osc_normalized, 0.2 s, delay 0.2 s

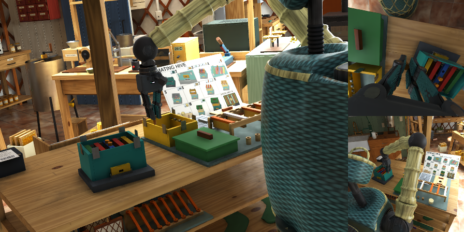R 609 187 206, 0 -1 -100, 16 99 -1, 11. Base. Camera -737 1053 654, 78 -56 -28, -60 -79 -10

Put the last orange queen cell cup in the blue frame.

[0.075, 0.287, -0.006, 0.000, 0.001, -0.022, 0.87, 0.000, 0.000, 0.000]
